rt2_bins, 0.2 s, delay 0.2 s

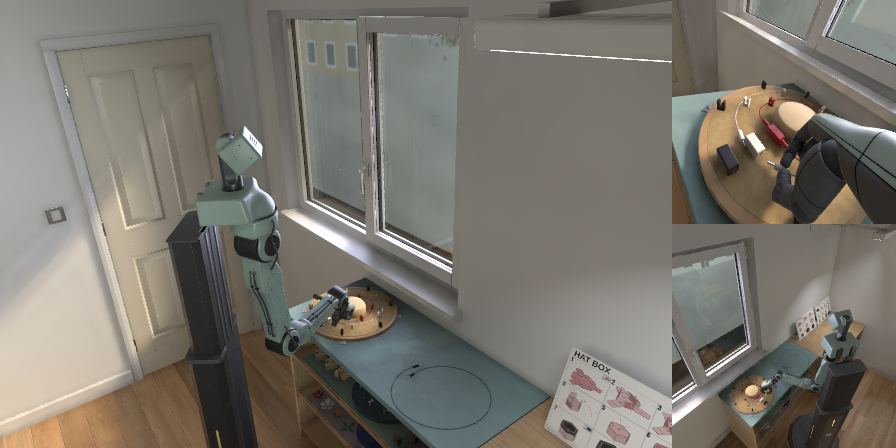R 269 472 42, -24 7 -97, 43 90 -4, 0, tips 23 44 129, 25 65 131, 8 54 76, -13 52 67. Base. Camera 434 -1442 1381, -7 91 -41, 100 5 -6

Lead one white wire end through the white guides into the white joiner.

0 129 126 126 128 128 127 254 128 128 128 128 128 128 128 128 128 128 128 128 128 128 128
